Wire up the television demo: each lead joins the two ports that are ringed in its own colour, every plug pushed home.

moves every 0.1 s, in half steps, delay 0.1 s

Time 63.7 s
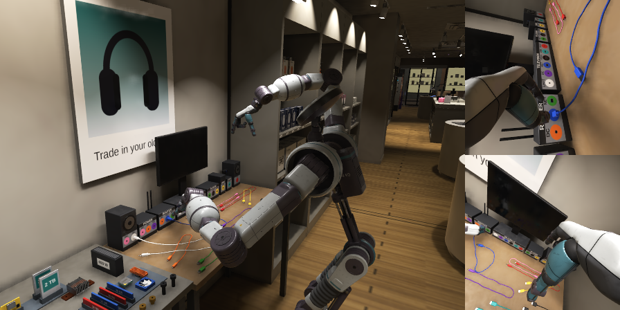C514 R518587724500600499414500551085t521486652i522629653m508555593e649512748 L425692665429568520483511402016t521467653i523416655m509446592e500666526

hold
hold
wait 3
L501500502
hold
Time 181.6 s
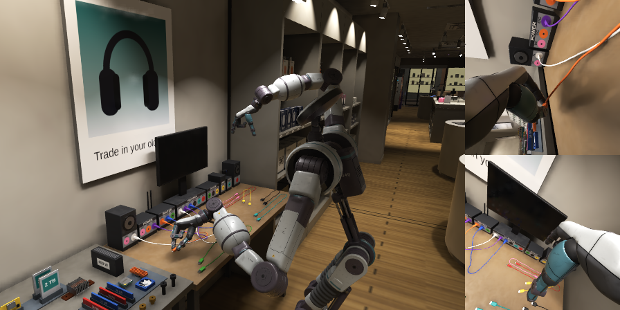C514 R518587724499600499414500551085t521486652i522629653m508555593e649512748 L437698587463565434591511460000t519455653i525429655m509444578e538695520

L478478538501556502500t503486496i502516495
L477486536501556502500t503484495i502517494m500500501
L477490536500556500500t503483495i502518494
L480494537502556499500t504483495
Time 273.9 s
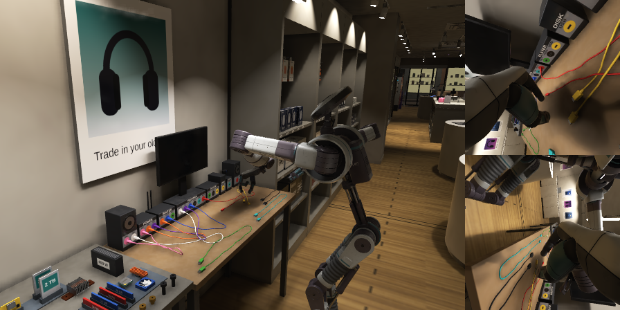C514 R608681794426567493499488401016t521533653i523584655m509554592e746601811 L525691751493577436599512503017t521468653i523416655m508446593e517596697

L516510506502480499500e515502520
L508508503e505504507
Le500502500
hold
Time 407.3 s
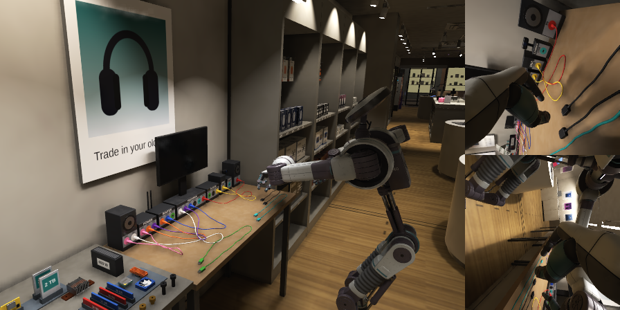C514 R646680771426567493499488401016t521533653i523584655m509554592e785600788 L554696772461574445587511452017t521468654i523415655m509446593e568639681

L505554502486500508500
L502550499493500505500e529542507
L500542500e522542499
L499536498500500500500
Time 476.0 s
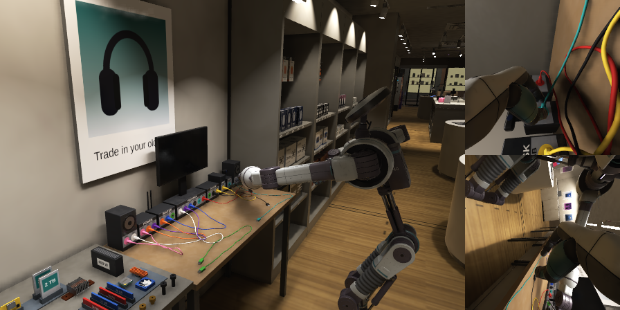C514 R646680771426566493499488401016t521533653i523584655m509554592e785600788 L503703814431556546454515413002t518459653i525430655m509444578e555639664

L494502502
L493502503
L493502503
L490504502
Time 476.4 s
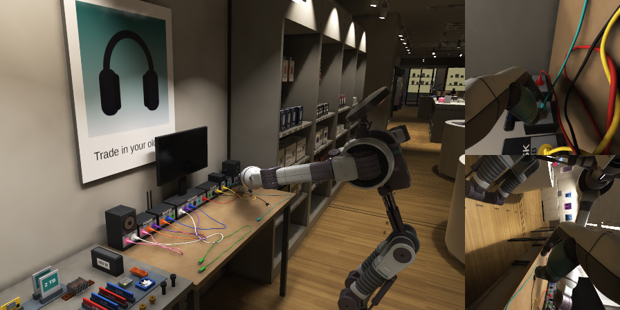C514 R647680771426566493499488401016t521533653i523584655m509554592e785600788 L503703814431556547453515413002t517459653i525430655m509444578e555639664

L488504503
Lt508470489
hold
hold
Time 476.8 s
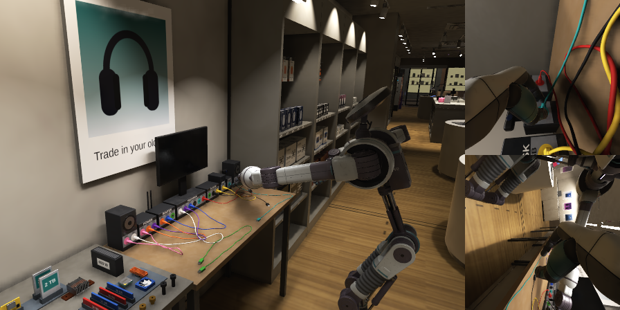C514 R647680771426566493499488401016t521533653i523584655m509554592e785600788 L503703814431556547453515413002t518459653i525430655m509444578e556639664

L488504503504500498500
L488504503505500496500
L487506501505500496500
L487502501506500498500
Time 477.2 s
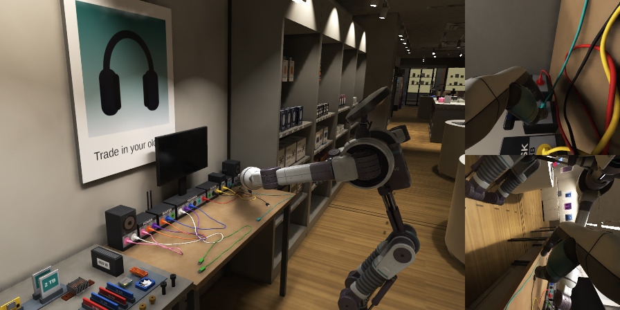C514 R647680771426566493499488401016t521533653i523584655m509554592e785600788 L502703814432556548453518413002t519459653i525430655m509444578e556639664

L487504501507498497500
L487504501506498498500
L487504501504500498500
L488502503
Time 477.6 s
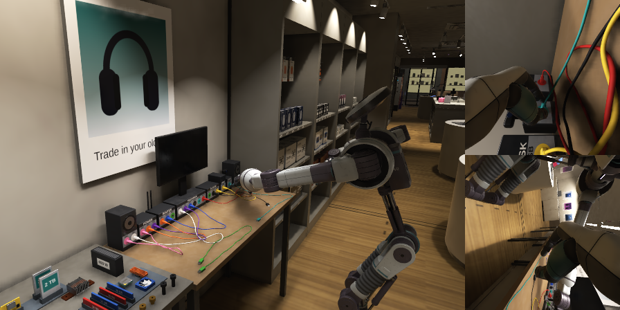C514 R647680771426566493499488401016t521533653i523584655m509554592e785600788 L502703814434555550454523414002t518459653i525430655m509444578e556643663

hold
hold
L486504502t508465486i506533483
L482504503t509460482i507538479
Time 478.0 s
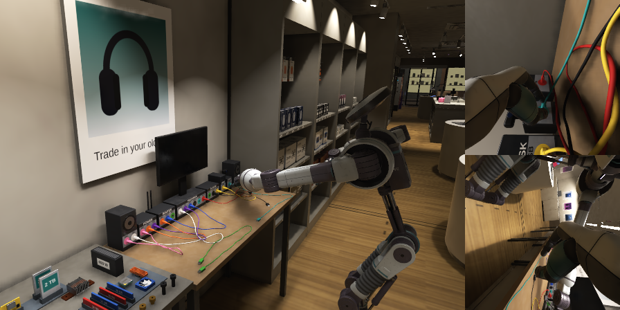C514 R647680771426566493499488401016t521533653i523584655m509554592e785600788 L502703814434555551454523414002t518459653i525430655m509444578e556643663

L478504505t509459482i507539479
L476504504t508458481
L474506505
L472506506
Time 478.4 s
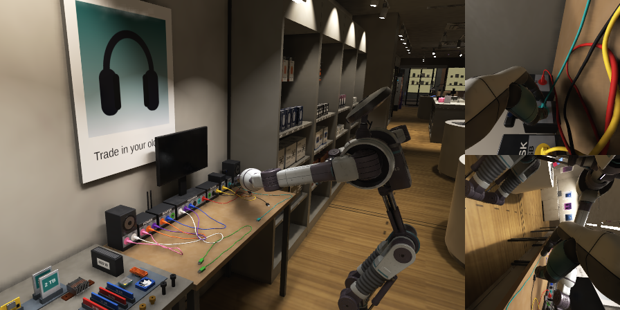C514 R647680771426566493499488401016t521533653i523584655m509554592e785600788 L502703814434555551454523415002t518459653i525430655m509444578e556642663

hold
L477506503
hold
hold
L486506502t508462483i506536481
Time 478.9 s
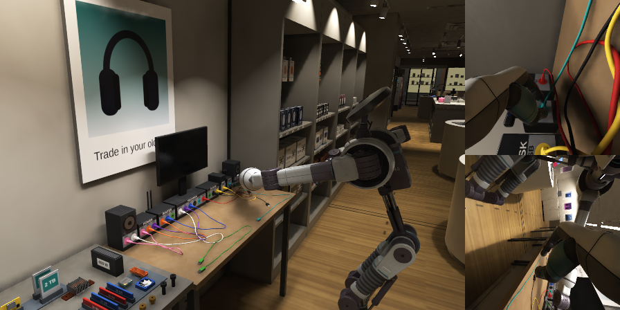C514 R647680771426566493499488401016t521533653i523584655m509554592e785600788 L501703815434555551454523414001t518459653i525430655m509444578e557641664

L494506501t508464485i506534483
L500506500t507466486i505533484
L506506498t507467487i505531485
L506504498
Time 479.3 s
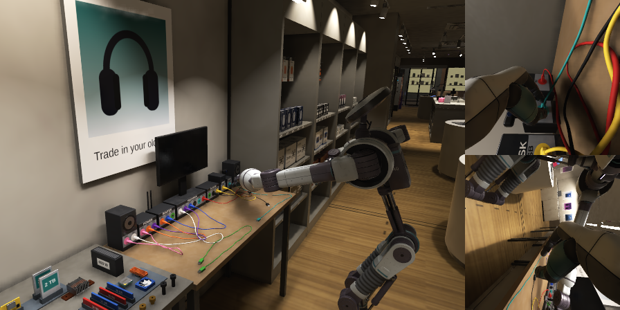C514 R646680771426566493499488401016t521533653i523584655m509554592e785600788 L501703815434555550454523414002t517459652i525429655m509444578e556642663

Lt509469488i505531485
Li505530486
Lt509470489
L500500500500500500500
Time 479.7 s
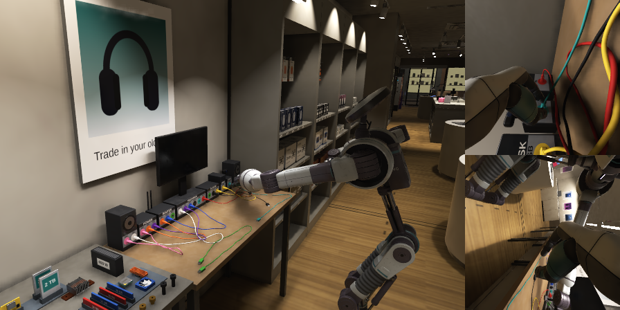C514 R646681771426567493499488401016t521533653i523584655m509554592e785600788 L502703815433555550454523414002t516459652i525430655m509444578e556644663

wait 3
L502500499t509470489i505528487
Lt509471489
Lt509470489i505529487
hold
Le497488503
hold
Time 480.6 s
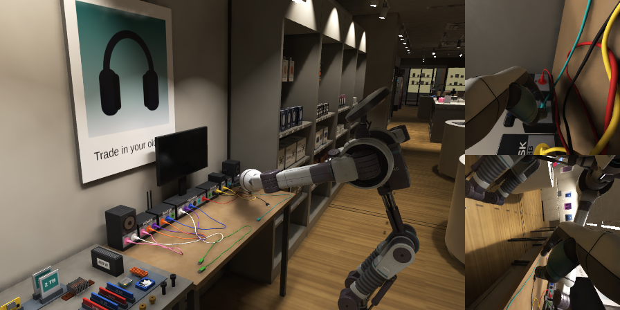C514 R646680771426567493499488401016t521533653i523584655m509554592e785600788 L502703815433555550454523414002t517459653i525430655m509444578e556643663

hold
Lt508473490i504526488
Lt509470489i505529487
Lt508473490i504526488
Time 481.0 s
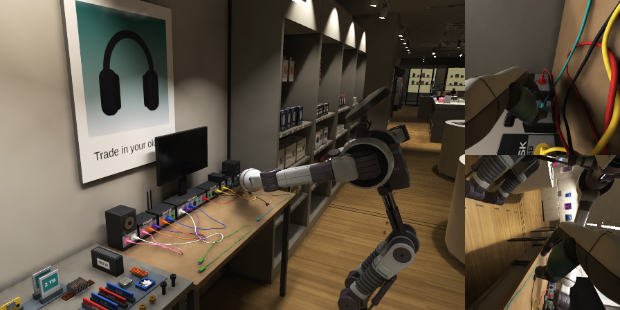C514 R646680771426567493499488401016t521533653i523584655m509554592e785600788 L501703815433555550454523414002t517459653i525429655m509444578e556642663

L504500500t503487497i501512496e496492502
L506500499t501500500i501500500
Lt501501500i501499500
Lt501500500
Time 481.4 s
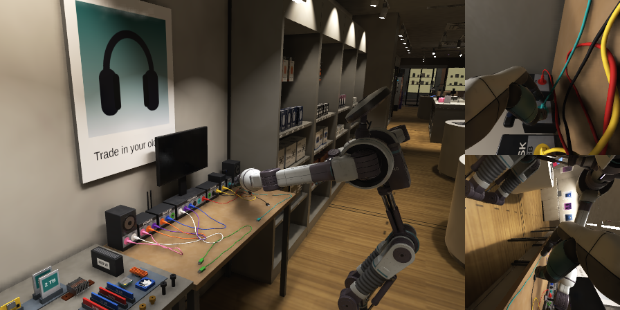C514 R646680771426567493499488401016t521533653i523584655m509554592e785600788 L502703814433555550454523414004t516461653i525428655m509444578e556641663

Lt501500500i500500499
Lt501501500i500499500
Lt502504500i499494500m500501502
Lt504508500i498488500m500501507
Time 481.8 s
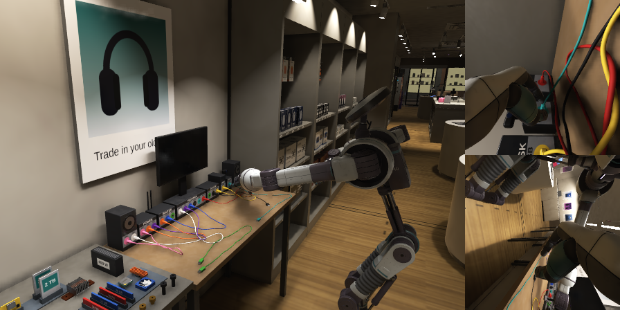C514 R646680771426566493499488401016t521533653i523584655m509554592e785600788 L502703815434555550454523414007t517462653i525427655m509444578e556641663

Li498490500
Lt503503500i499494500m500500507
Lt501499500m499500507
Lt501498500m499501506
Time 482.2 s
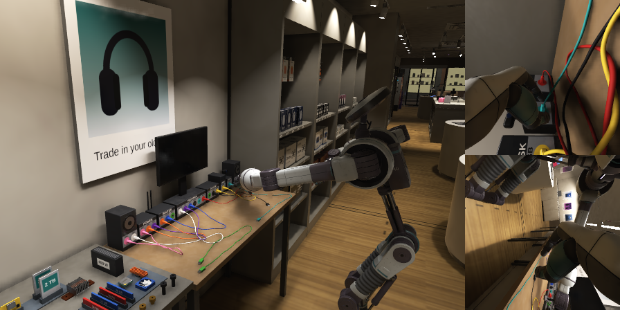C514 R646680771426566493499488401016t521533653i523584655m509554592e785600788 L502703814434555550454523414018t520469653i523416655m509445586e556641663

hold
Lm500500503
L508486494499496498500
L520464485499490498500
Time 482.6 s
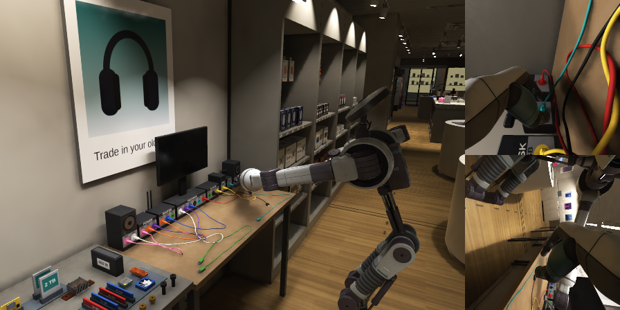C514 R646680771426567493499488401016t521533653i523584655m509554592e785600788 L503703814433555550455523414016t521467653i523416655m508446592e556641663

L534450472497478497500
L550452459495464493500
L557462451494452492500
L557472449493448490500e492486492
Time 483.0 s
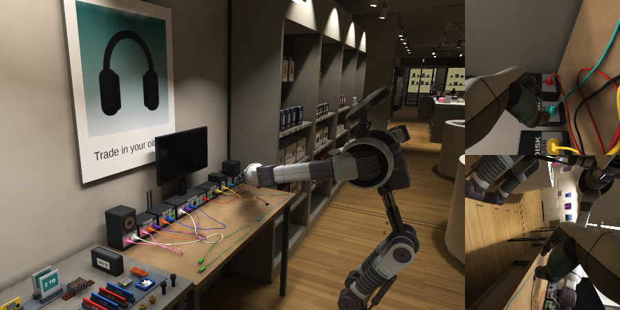C514 R646680771426566493499488401016t521533653i523584655m509554592e785600788 L512693805426559531478522405016t521467653i523416655m508446593e549633655

L553480451495446489500e502494510
L550484450495444489500e511502521
L550490450496444486500e518512531
L547490453497444488500e522514536
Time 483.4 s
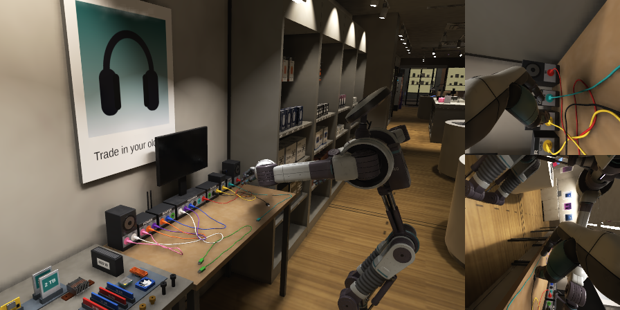C514 R646680771426566492499488401016t521533653i523584655m509554592e785600788 L521690795424565503513520403016t521467653i523416655m508446593e549633656

L547496451499444487500e526516541
L545496452500444489500e529518542
L542498451500444489500e531520541
L543502453502444488500e533522540
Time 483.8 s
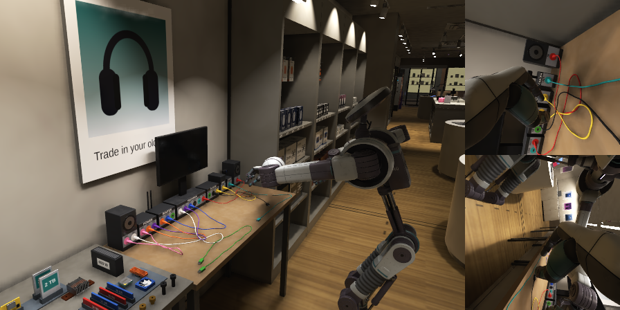C514 R646680771426566493499488401016t521533653i523584655m509554592e785600788 L531689783435572475551518416016t521467653i523416655m508446593e554636663

L540500452502442490500e532522538
L539500450502444490500e532524534
L537502455503450492500e529524527
L530500463504456494500e523518523
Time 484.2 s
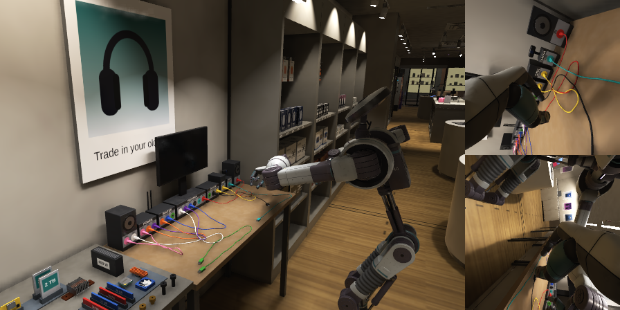C514 R646680771426566493499488401016t521533653i523584655m509554592e785600788 L541689771454577456581515443016t521467653i523416655m508446593e560641669

L530504468504460494500e505468526
L530506468504462494500e486394532
L529500466505462496500e485358537
L530504459506458493500e495374535
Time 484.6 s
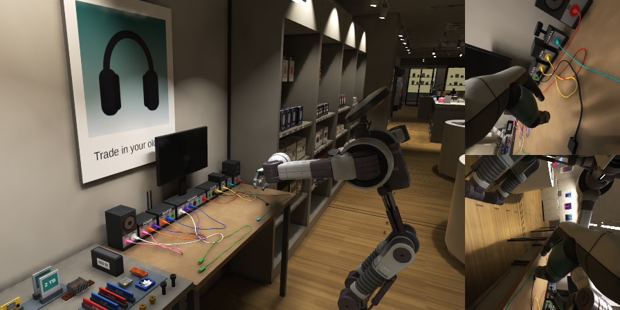C514 R646680771426566493499488401016t521533653i523584655m509554592e785600788 L549690762473581448595514472016t521467653i523416655m508446593e559626676

L533504455508452492500e505392531
L533502451508448494500e508412523
L532504453509450496500e508436514
L529508461507458495500e505460507
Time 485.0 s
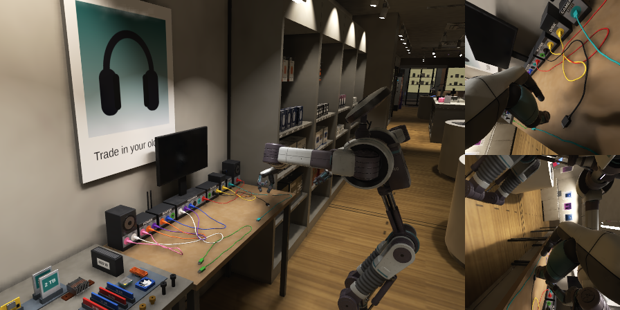C514 R646680771426566493499488401016t521533653i523584655m509554592e785600788 L556690753491584447599513503016t521467653i523416655m508446593e560610679

L522510471505466496500e502478504
L517514479504474498500e500492500
L509508490504486498500
hold
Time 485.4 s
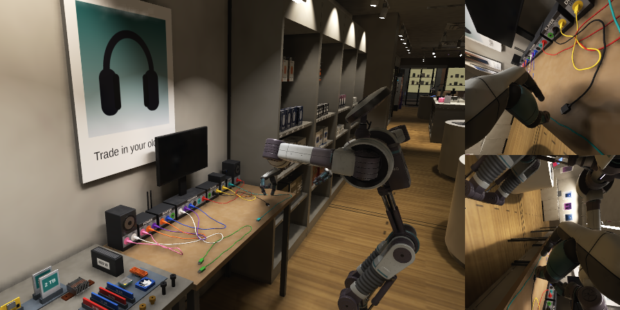C514 R646680771426567493499488401016t521533653i523584655m509554592e785600788 L561693747503587450596511526016t521467653i523416655m508446593e560604680

L502502499
hold
hold
L501502502e509474511
Le518450521
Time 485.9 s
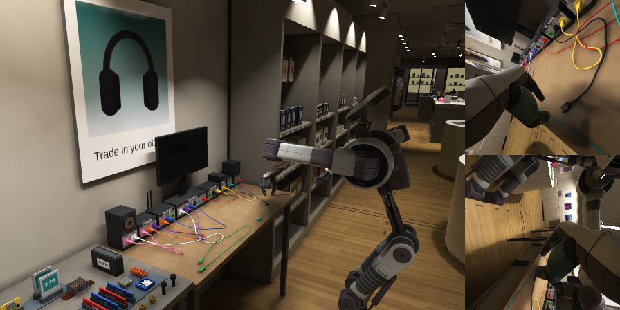C514 R646680771426567493499488401016t521533653i523584655m509554592e785600788 L561693747504587451596510526016t521467653i523416655m508446593e560603680

L500500500498500501500e523440523
Le526442524
Le528442525
L500498500e527448521
